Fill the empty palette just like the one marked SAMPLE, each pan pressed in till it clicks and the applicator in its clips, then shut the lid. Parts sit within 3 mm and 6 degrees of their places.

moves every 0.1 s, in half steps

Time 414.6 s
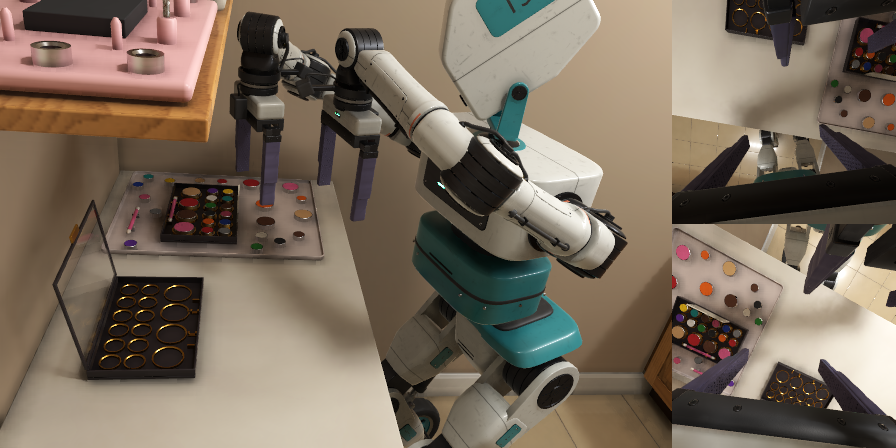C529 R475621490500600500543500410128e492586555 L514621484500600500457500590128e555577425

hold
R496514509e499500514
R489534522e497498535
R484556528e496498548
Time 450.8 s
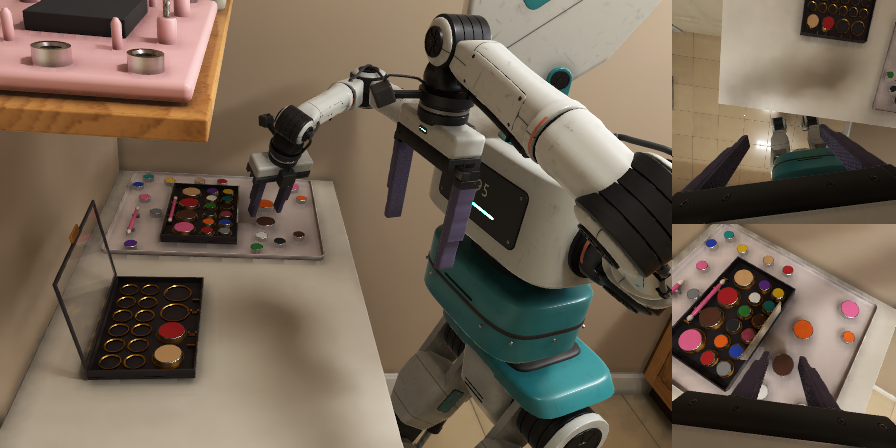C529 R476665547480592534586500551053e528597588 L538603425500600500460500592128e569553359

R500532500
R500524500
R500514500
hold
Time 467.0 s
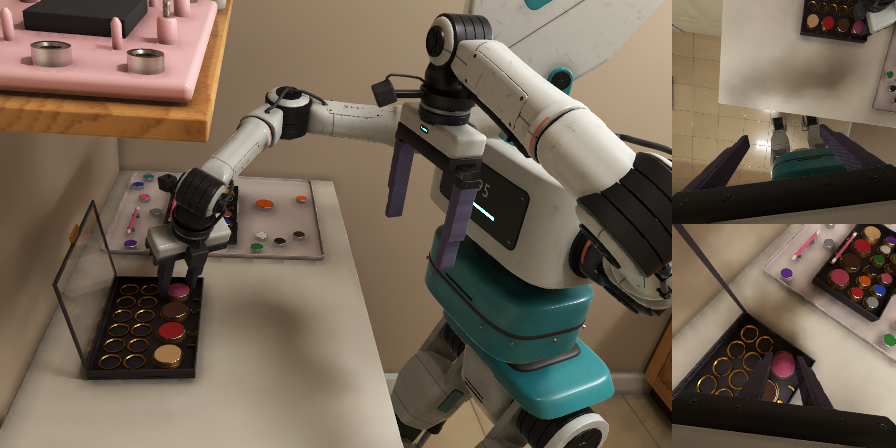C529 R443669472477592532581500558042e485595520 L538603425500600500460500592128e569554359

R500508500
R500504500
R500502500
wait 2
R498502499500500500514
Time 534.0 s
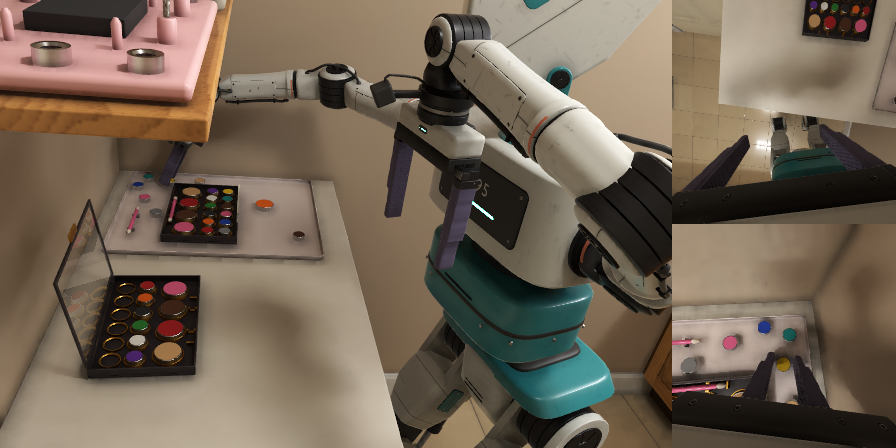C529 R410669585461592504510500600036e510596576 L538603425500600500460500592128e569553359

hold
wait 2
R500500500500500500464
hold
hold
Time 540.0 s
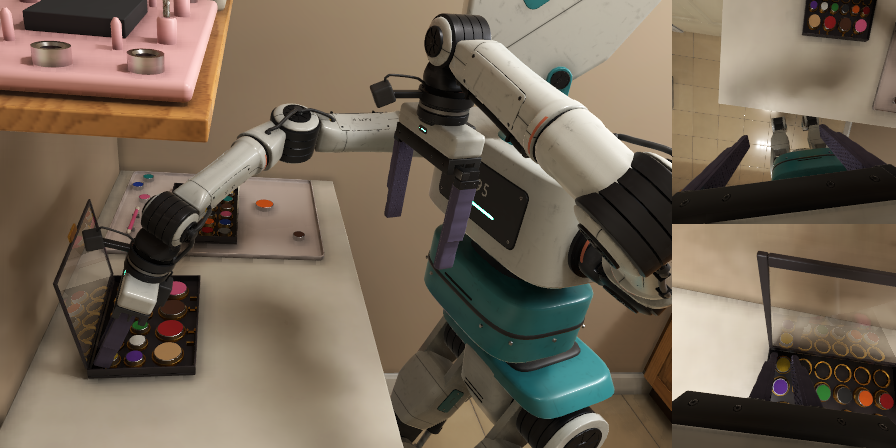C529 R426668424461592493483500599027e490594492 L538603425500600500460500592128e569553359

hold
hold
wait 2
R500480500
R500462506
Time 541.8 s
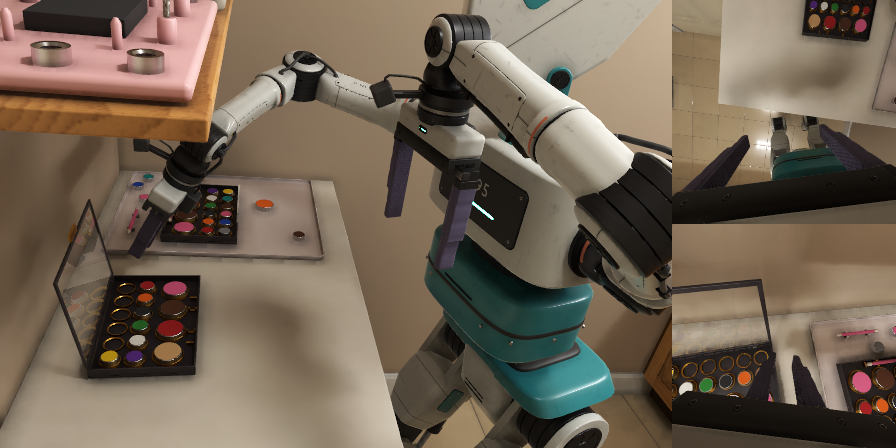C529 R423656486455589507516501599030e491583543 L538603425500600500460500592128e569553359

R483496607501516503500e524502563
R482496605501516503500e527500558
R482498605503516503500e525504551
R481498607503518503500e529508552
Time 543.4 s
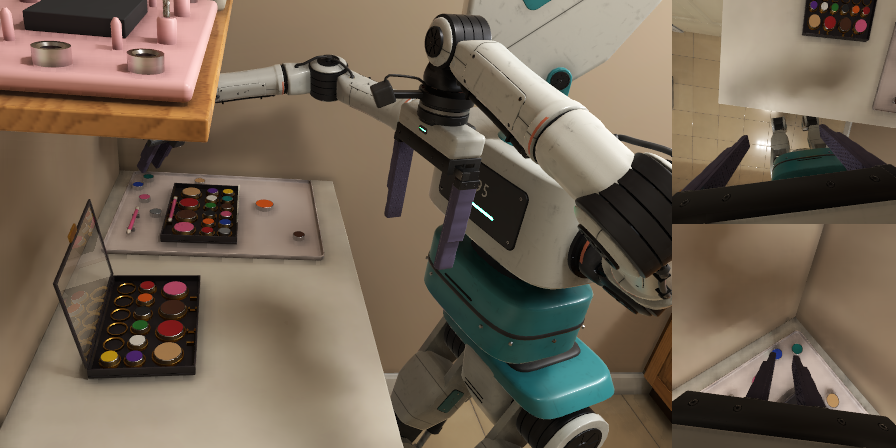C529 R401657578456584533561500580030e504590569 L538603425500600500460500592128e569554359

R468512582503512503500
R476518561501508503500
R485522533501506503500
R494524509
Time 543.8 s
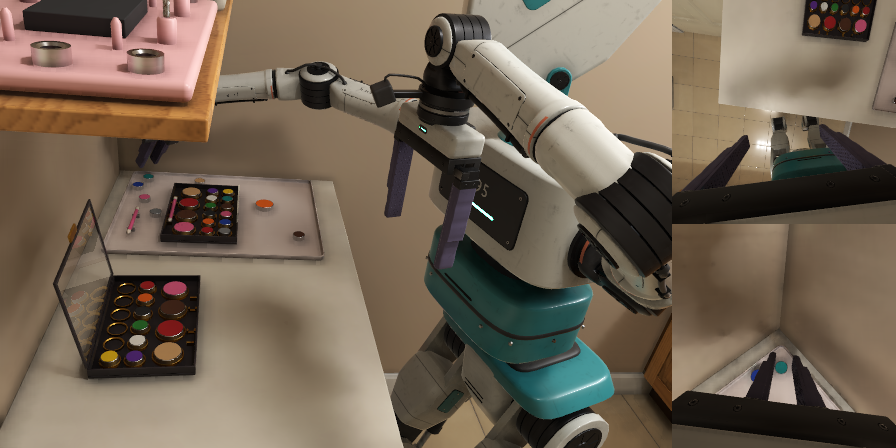C529 R397661589457583536565500576030e500593564 L538603425500600500460500592128e569554359

R499516497
hold
hold
R500500500500500500506
hold
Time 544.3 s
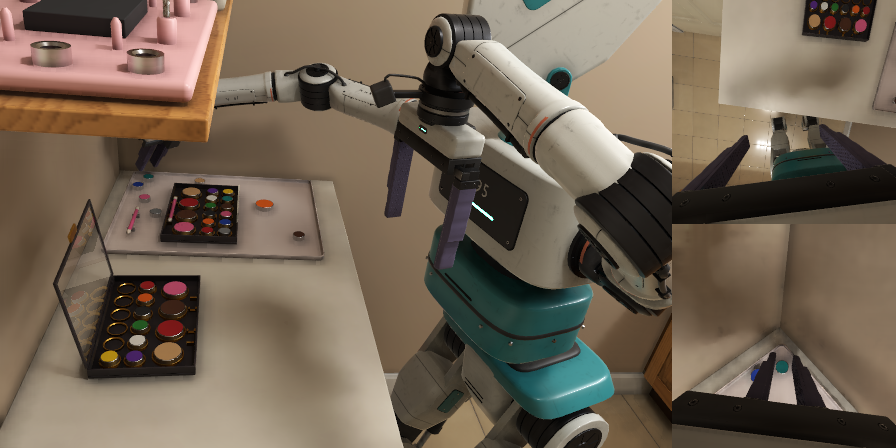C529 R397662589457583537565500576030e500593564 L538603425500600500460500592128e569554359

hold
hold
R500502500
R500516500
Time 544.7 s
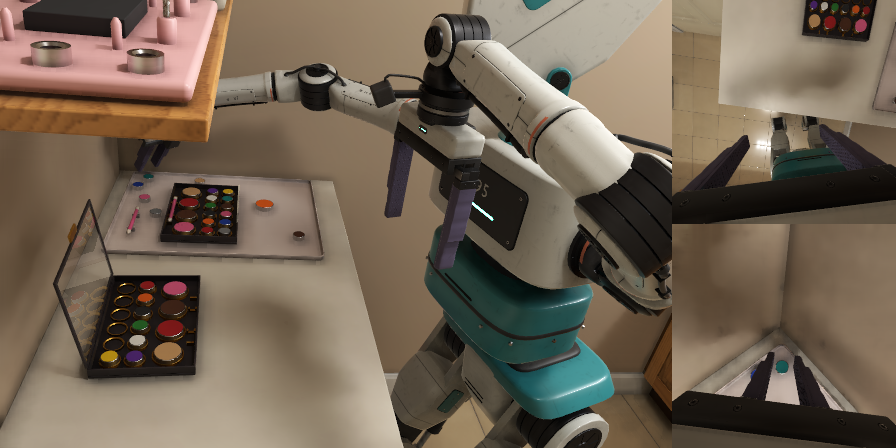C529 R397663589457583537565500576036e500594564 L538603425500600500460500592128e569554359

R501530498
R501532498
R498524499
R500512500
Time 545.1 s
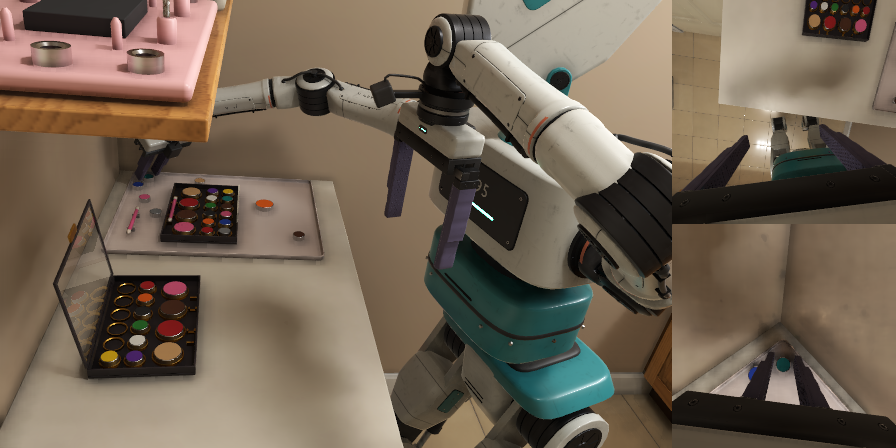C529 R397669589457583537565500576036e499596563 L538603425500600500460500592128e569554359

hold
R500500500
hold
R500500500500498500464
hold
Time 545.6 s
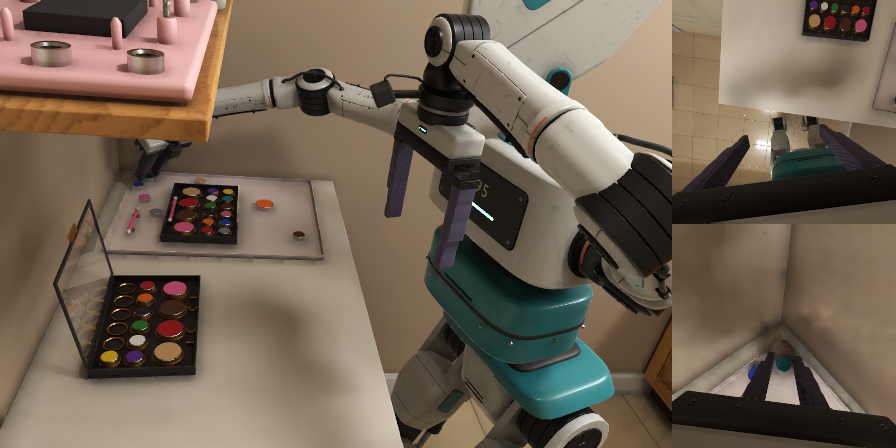C529 R397669588457583536565500576036e499596563 L538603425500600500460500592128e569554359

R500500500500500500500
hold
R500498500
R500480500
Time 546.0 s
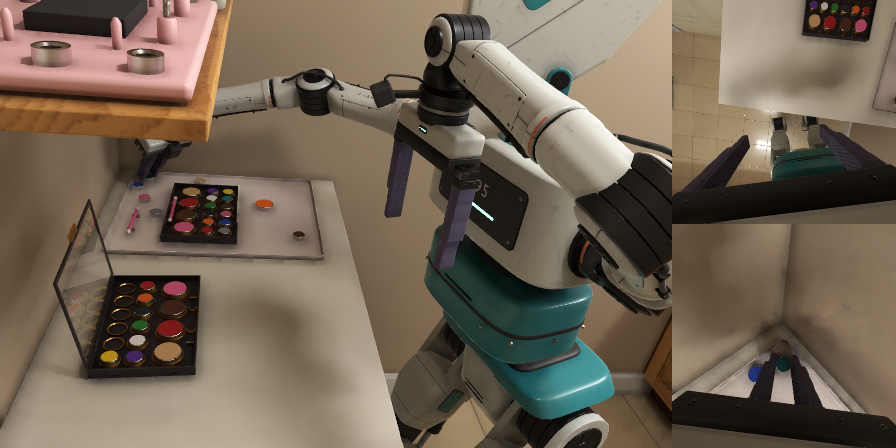C529 R397669588457583536565500576025e499596563 L538603425500600500460500592128e569554359

R502464494
R513462467500494500500
R525470437500490500500
R534478414500486500500
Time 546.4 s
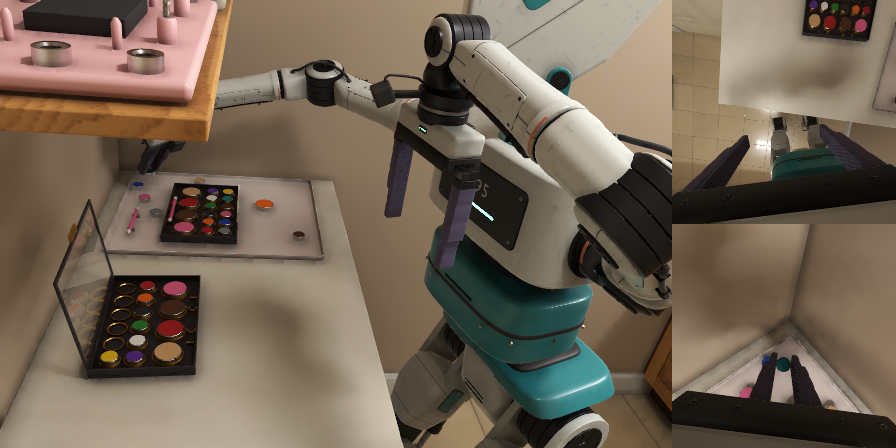C529 R400661579455582534561500579025e503592568 L538603425500600500460500592128e569554359

R536486403500484500500
R536490398500484500500
R534490397499484497500e505488504
R532492397499484497500e499488497
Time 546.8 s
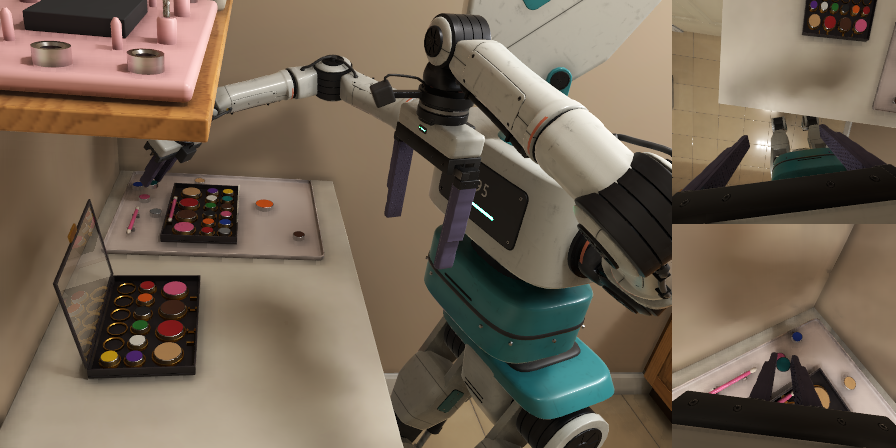C529 R408658557451582529550500586025e507590572 L538603425500600500460500592128e569554359

R531494394499482497500e496492494
R530496396498482499500e488492487
R529494395500482500500e486486481
R527496394500482500500
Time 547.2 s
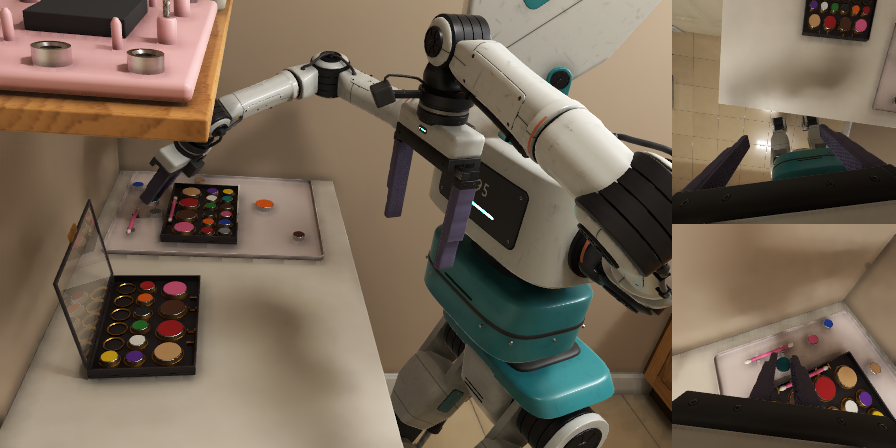C529 R414657534447582522538500592025e505588569 L538603425500600500460500592128e569553359

R525498394498484499500
R523498393499484497500
R521496392501482498500
R521498392500482500500
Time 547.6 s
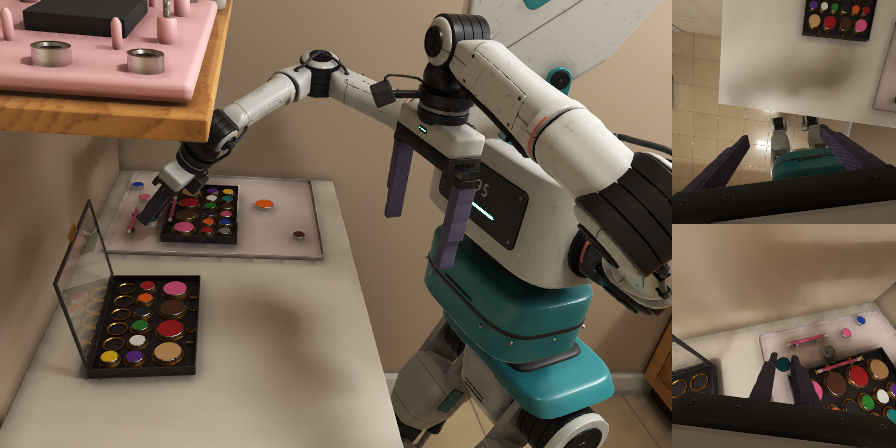C529 R419656510446583515526500596025e499586562 L538603425500600500460500592128e569553359

R519500391498482499500e472486450
R517500393498482499500
R515500392500482500500
R513500391500482500500
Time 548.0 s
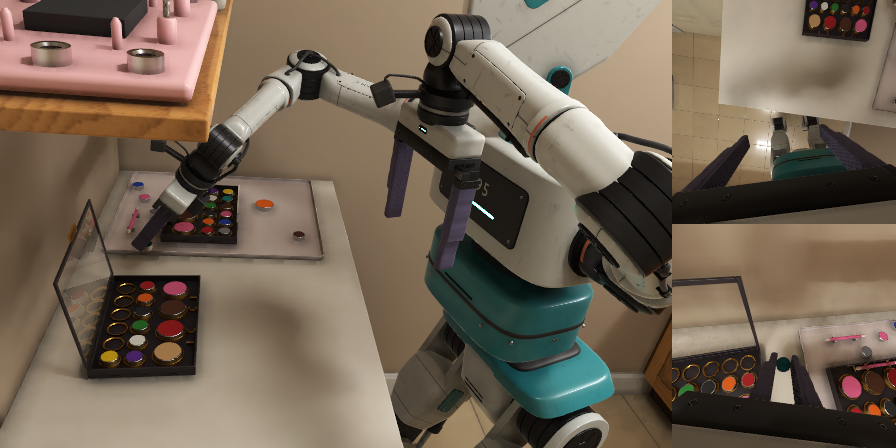C529 R423656487444583508513500599025e493584549 L538603425500600500460500592128e569553359

R511500390500482500500
R510502392497482501500e480494430
R509502392497482501500
R507502391500482500500
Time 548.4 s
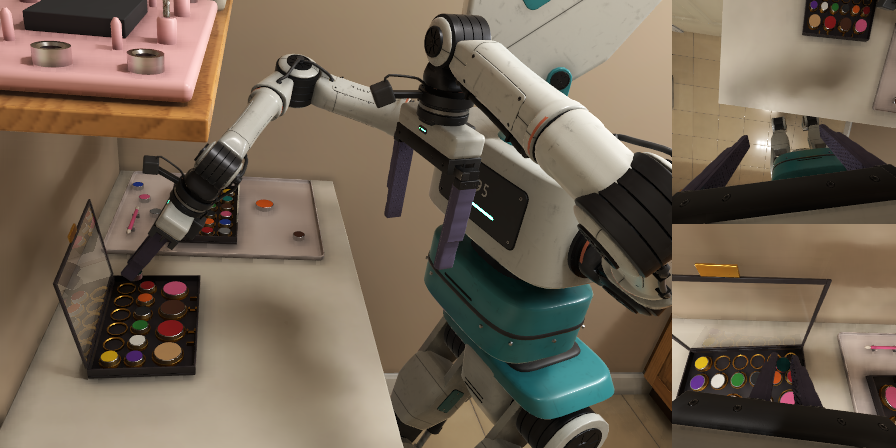C529 R424657463444583500500500600025e488583534 L538603425500600500460500592128e569554359

R505506390500482500500
R502508391499482502500
R501510395497482501500
R501514410498486499500
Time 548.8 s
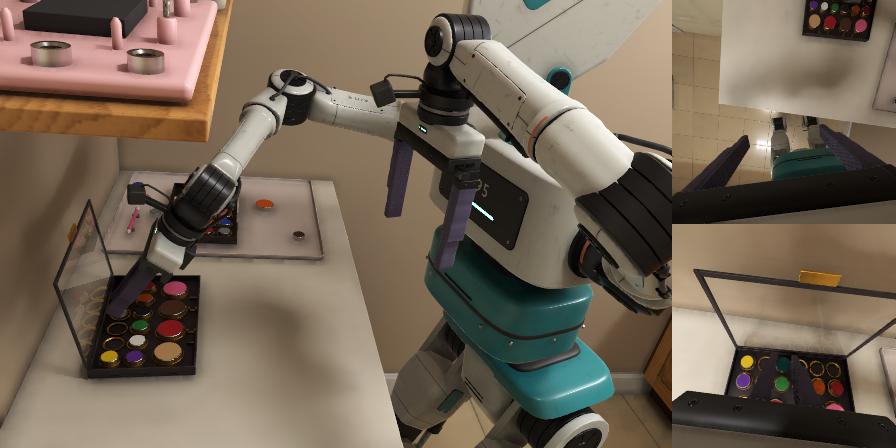C529 R425659440444583493487500599025e486586516 L538603425500600500460500592128e569553359

R499518433500488500500e503512443
R500524463
R500524489
R499516502
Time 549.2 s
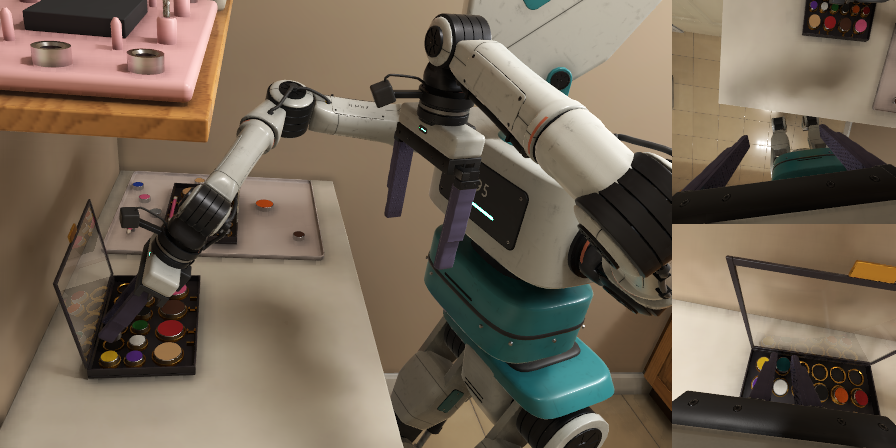C529 R425664433445583491484500599025e486589508 L538603425500600500460500592128e569553359

hold
hold
hold
R499508502
R499516502
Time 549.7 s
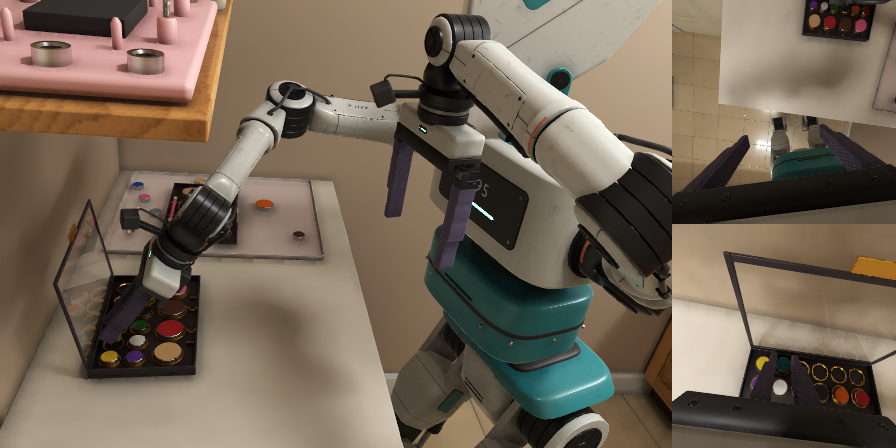C529 R425664433445583491483500599025e486590508 L538603425500600500460500592128e569553359

R497516501
R498510499
R501506498
R503506499
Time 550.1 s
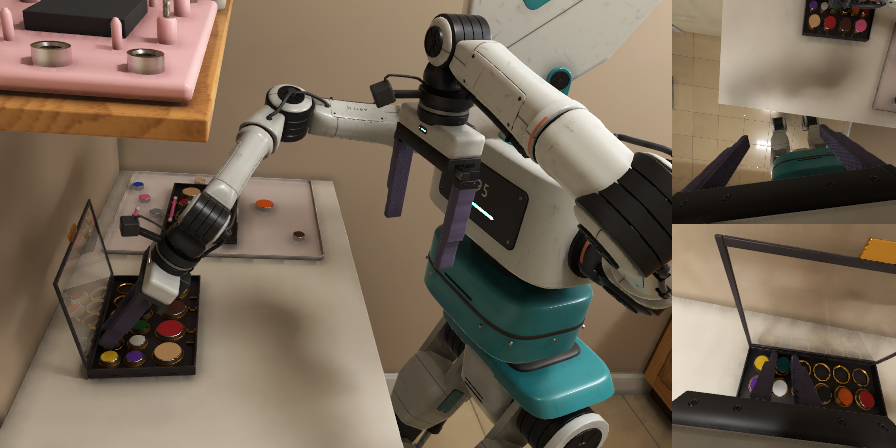C529 R424667433445583491483500599025e486591507 L538603425500600500460500592128e569553359

hold
hold
hold
R498500499500500500514
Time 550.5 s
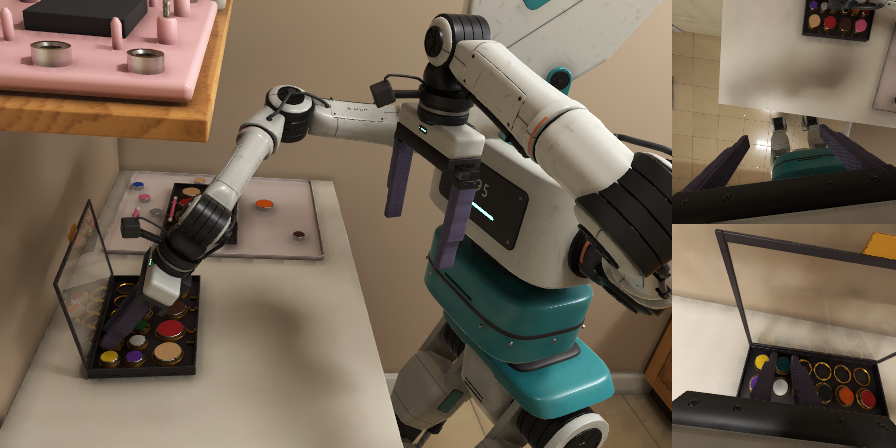C529 R425667433445583491483500599025e486591507 L538603425500600500460500592128e569553359

R498500499500500500503
hold
hold
hold
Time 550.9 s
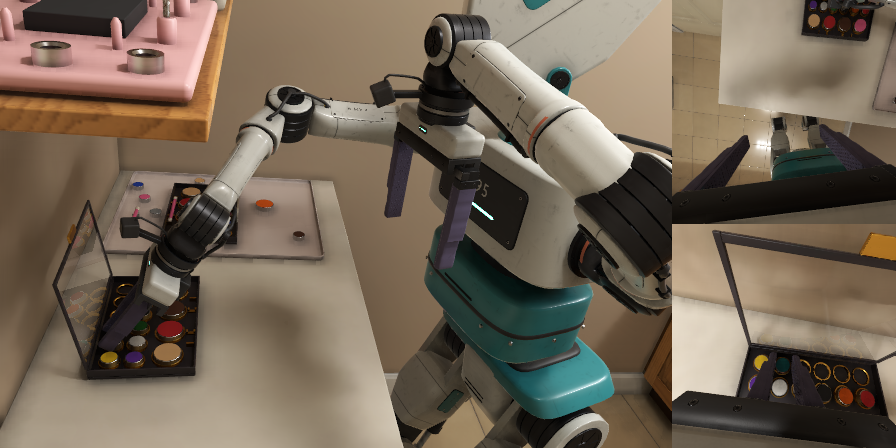C529 R425667433445583491483500599028e486591507 L538603425500600500460500592128e569553359

hold
hold
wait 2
R501480503
R504462506500498500500
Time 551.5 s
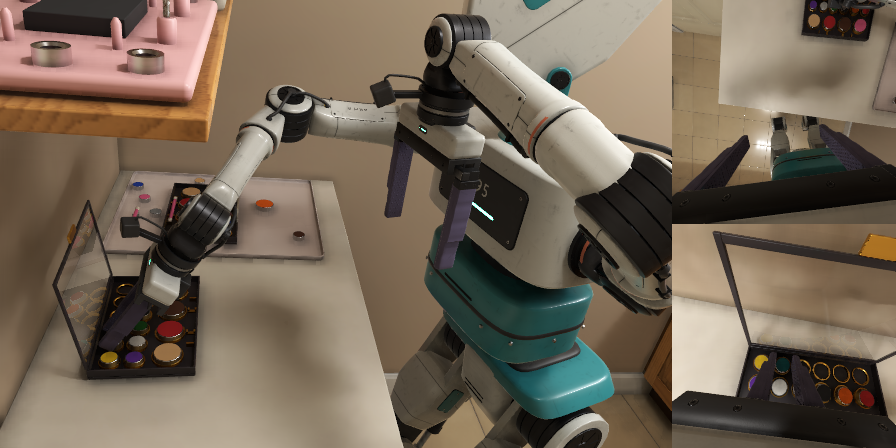C529 R425666433445583491483500599028e486590508 L538603425500600500460500592128e569553359

R519458527500490500500
R537466553501480498500
R550476574501472496500
R560484582502468494500e513480624
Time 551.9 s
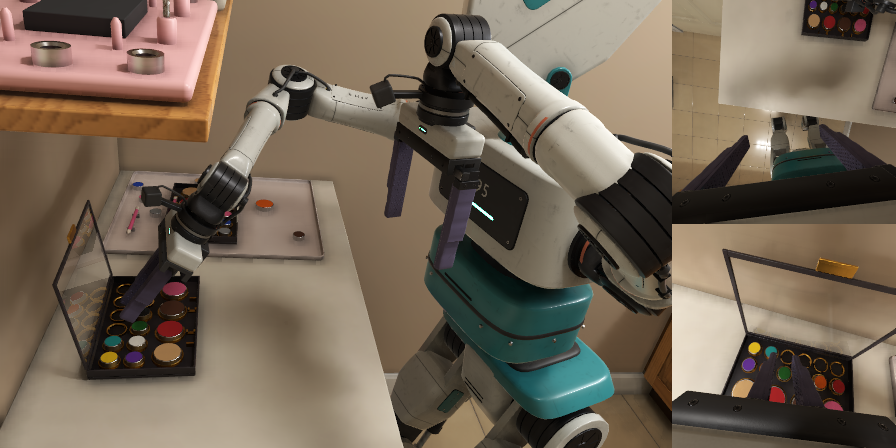C529 R432658443447583484470500596028e486585525 L538603425500600500460500592128e569554359

R563490585503466493500e524484624
R563492585503466493500e534492621
R562494587503466493500e543502618
R564494588503466493500e553510616
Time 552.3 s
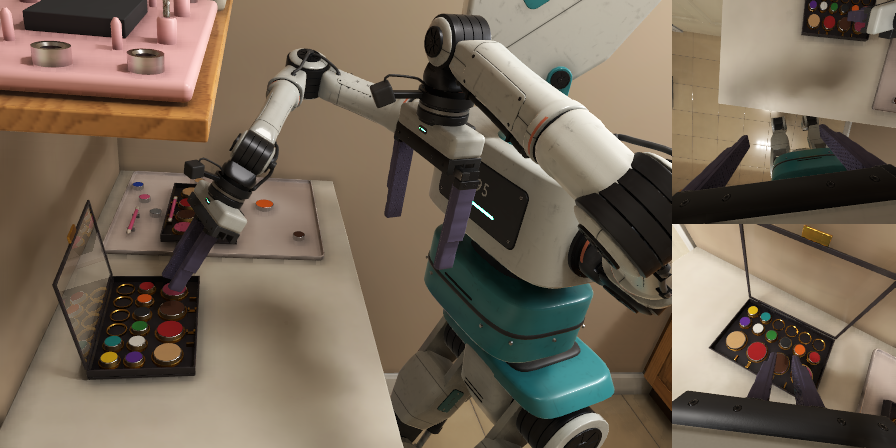C529 R445656462456585473448500585028e494583551 L538603425500600500460500592128e569553359

R564496588504466495500e562518610
R564496588504466495500e570520601
R564498588504466495500
R566500589504466495500
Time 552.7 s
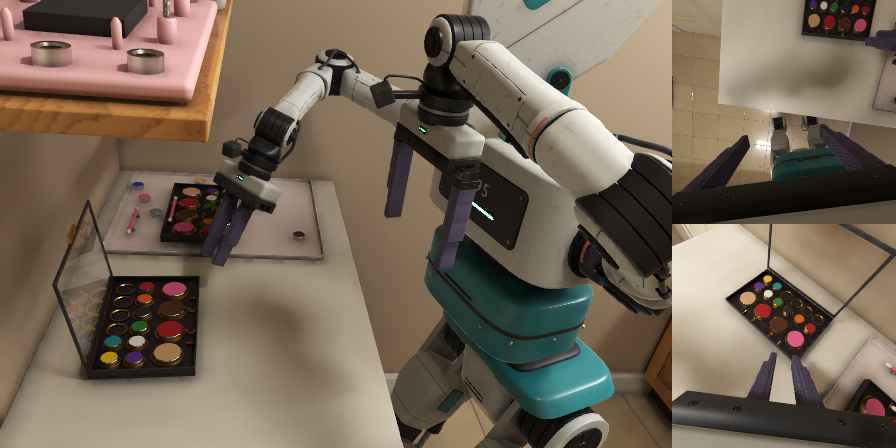C529 R459655480466587465428500569028e509588574 L538603425500600500460500592128e569554359

R566502589507466494500
R564502588507466494500
R563502590506466496500
R565502592506466496500
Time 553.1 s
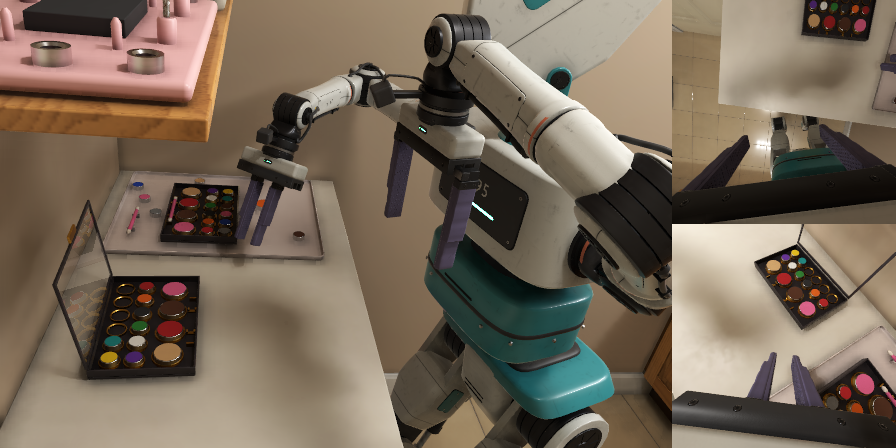C529 R473655500477589461413499549028e530598589 L538603425500600500460500592128e569554359

R565506592506466496500
R565508590506464496500e594548524
R565510590506464496500e587550513
R562512589505466498500e585538508
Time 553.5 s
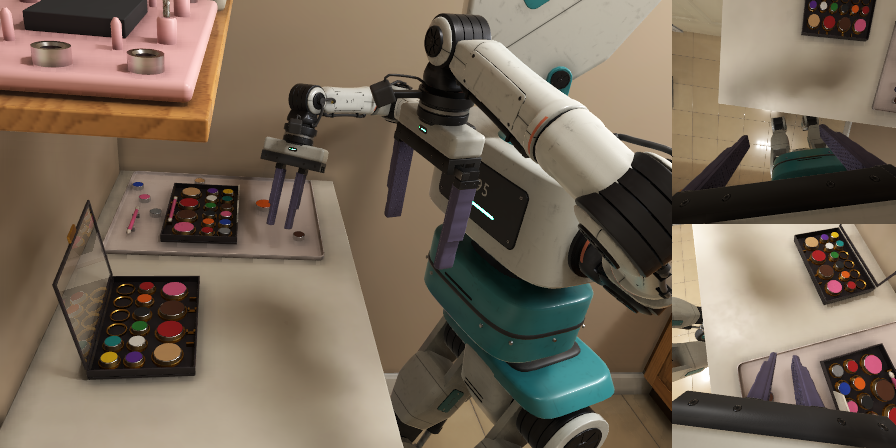C529 R488656519489591460403499525028e551608594 L538603425500600500460500592128e569553359

R552518576505472498500e569524504
R539524559505480498500e549514500
R522526532503488497500e526508500
R508526512
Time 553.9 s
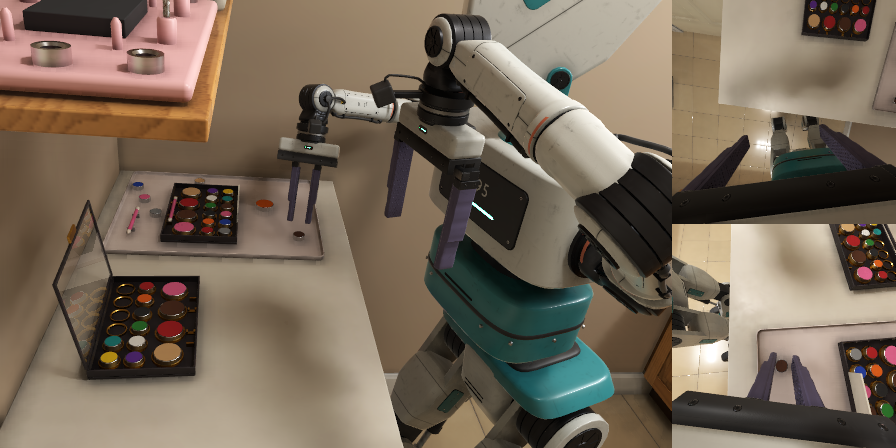C529 R496661531496592460400500510028e563613595 L538603425500600500460500592128e569553359

R501516503
hold
hold
R500500500502500501508
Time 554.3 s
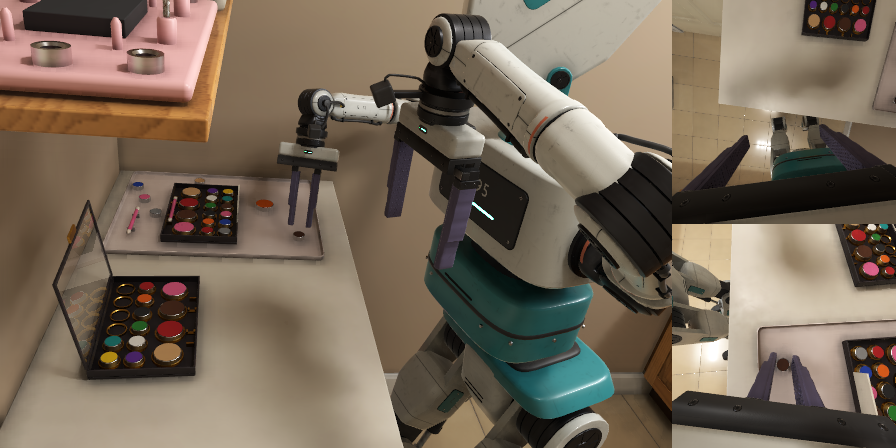C529 R497663532496592461400500510028e563612595 L538603425500600500460500592128e569553359

hold
hold
hold
R500504500
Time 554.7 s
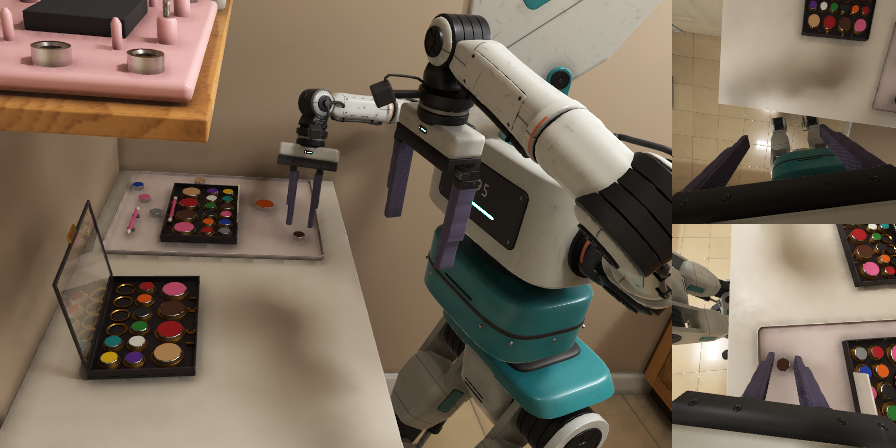C529 R497663532496592461400500510036e563612595 L538603425500600500460500592128e569553359

R500516500
R500528500
R500530500
R500526500
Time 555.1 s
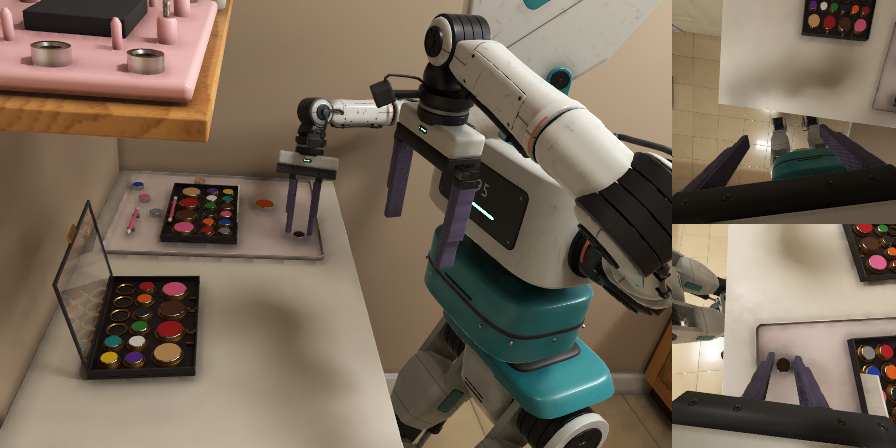C529 R496668532496592461400500510036e564612595 L538603425500600500460500592128e569553359

R500514500
hold
hold
R500500500500500500464
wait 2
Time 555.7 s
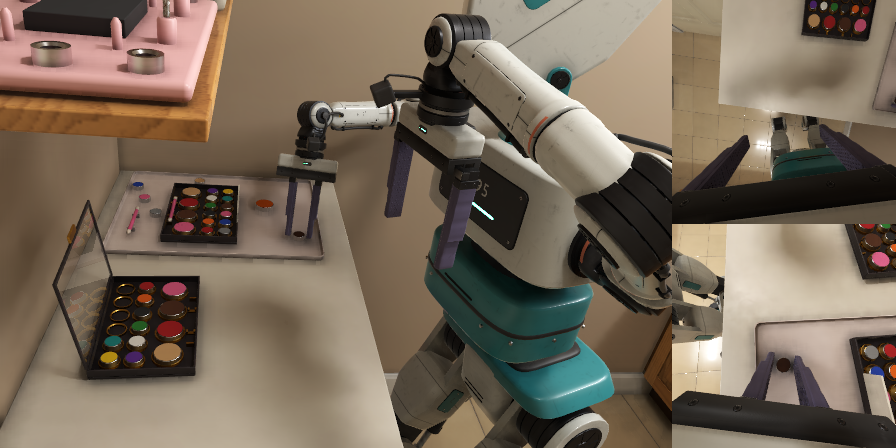C529 R496670532496592461400500510036e564612595 L538603425500600500460500592128e569553359

hold
hold
hold
R500490500
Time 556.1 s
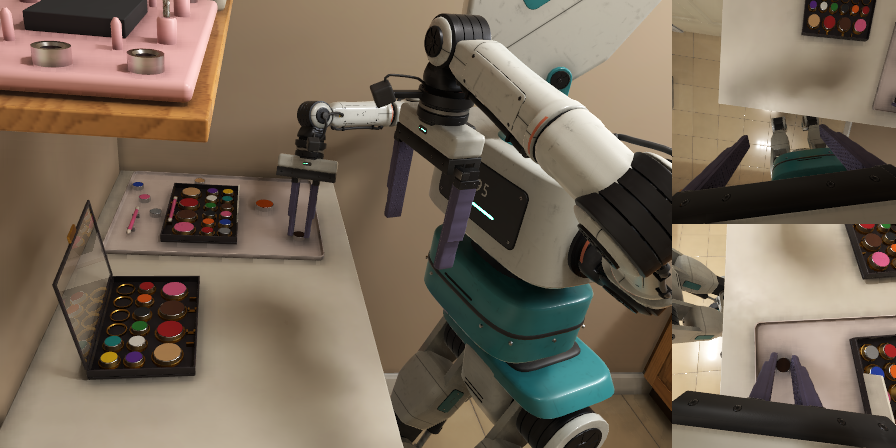C529 R497669532496592461400500510025e564612595 L538603425500600500460500592128e569553359

R500470500e498506499
R489460485500506500500e481504499
R469464460500516500500
R449472439500524500500
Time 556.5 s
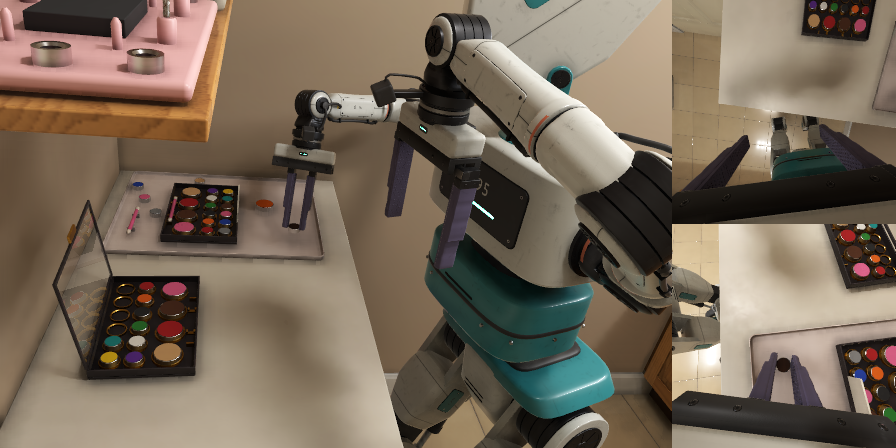C529 R492662526493592462402500517025e559611595 L538603425500600500460500592128e569553359

R439480426500530500500
R437486421497534501500
R435488419497534501500
R433490420499534502500
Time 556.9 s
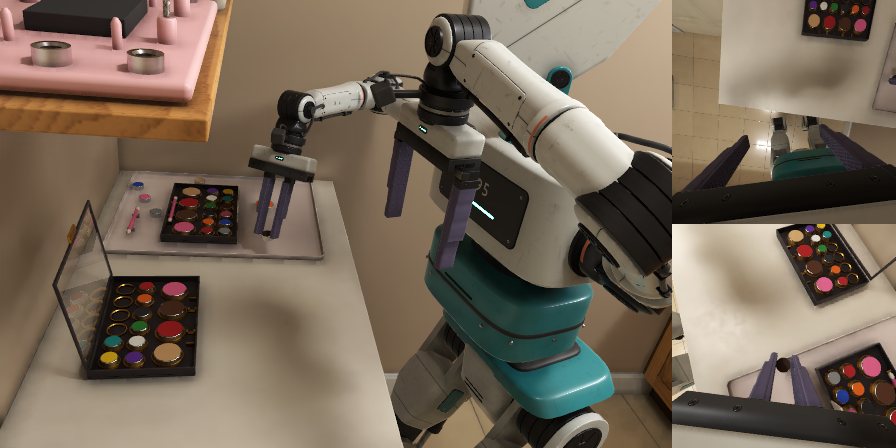C529 R478659509485592465409501541025e538601592 L538603425500600500460500592128e569553359

R433492420499534502500
R433494420499534502500
R433494420499534502500
R433494420499534502500e413450427
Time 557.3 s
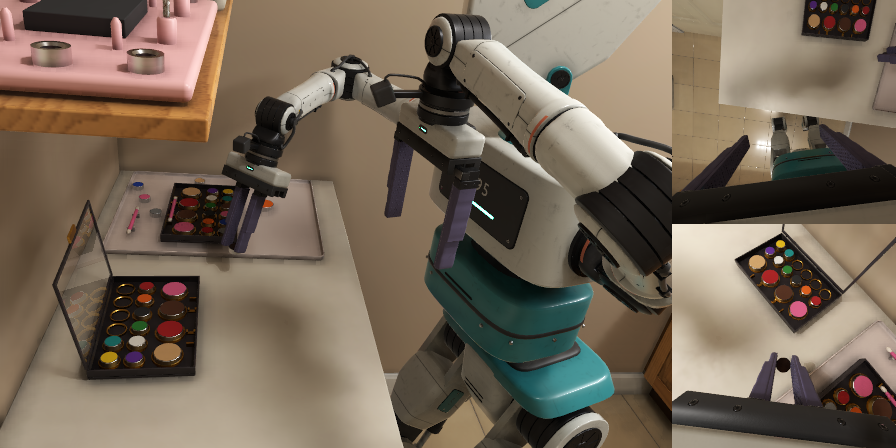C529 R464657491477592470422501562025e516591580 L538603425500600500460500592128e569553359

R433496420499534502500
R432496421499534502500
R434500422499534502500
R434500422499534502500
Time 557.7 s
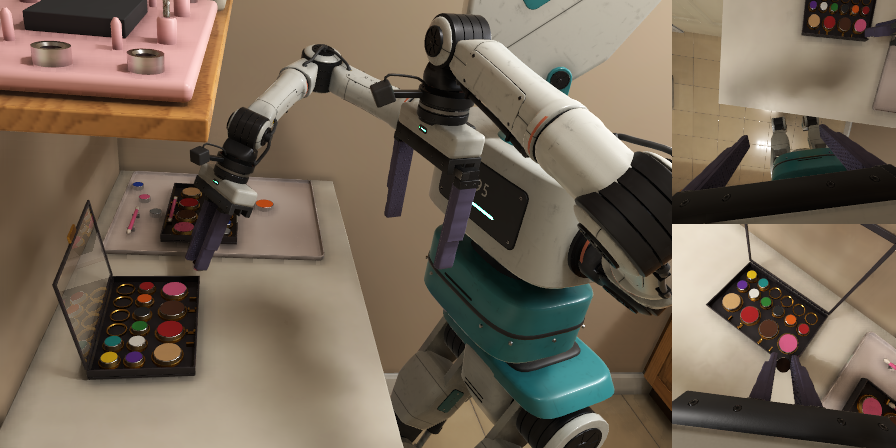C529 R449657474470593477440500580025e499583561 L538603425500600500460500592128e569553359

R435500420499534502500
R435502420499534502500e457484391
R434504422499534502500
R433506424499534502500
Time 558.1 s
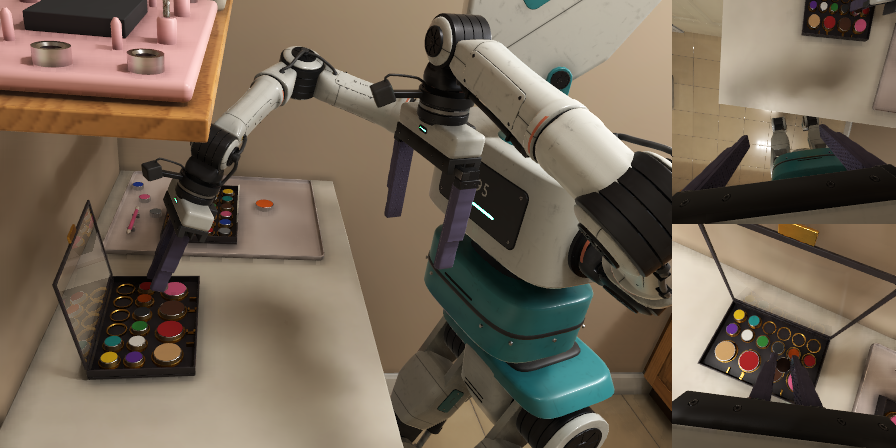C529 R435658457465593485462500593025e489580537 L538603425500600500460500592128e569553359

R433510424499534502500
R439514431499530504500
R453518445500524504500
R468522466501516503500
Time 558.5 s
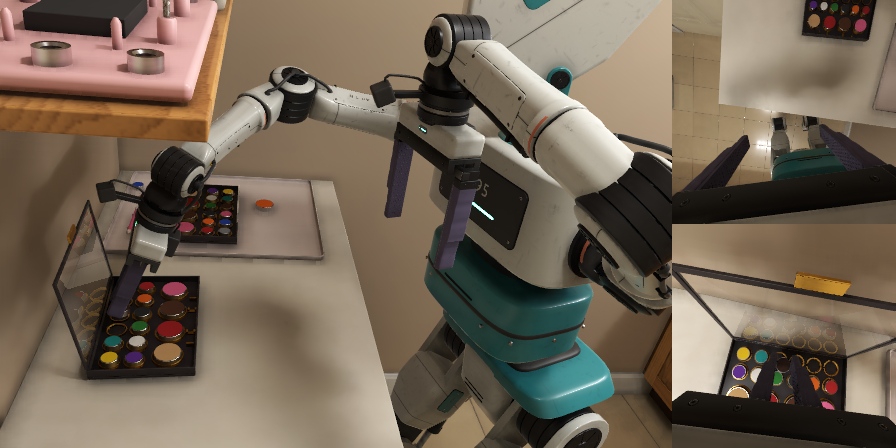C529 R424661443462592493482500598025e486584513 L538603425500600500460500592128e569553359

R484526485
R494522500
hold
hold
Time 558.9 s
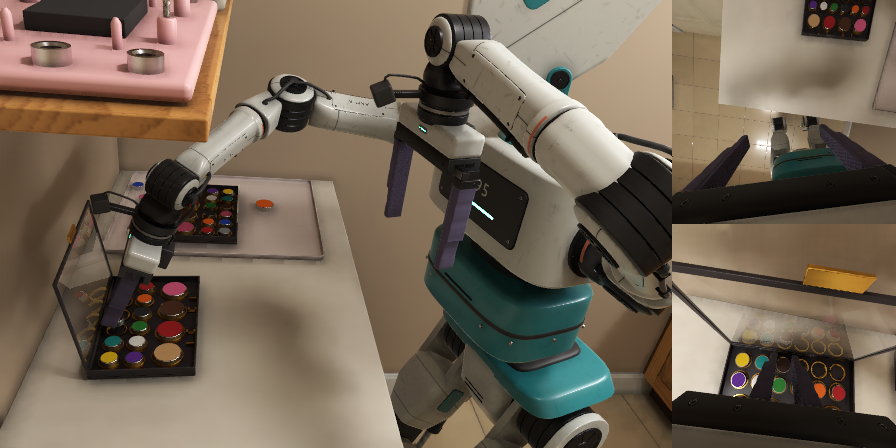C529 R423664442462592494483500599025e486587509 L538603425500600500460500592128e569553359

hold
R500510500
R501518498
R501518498
R501510498
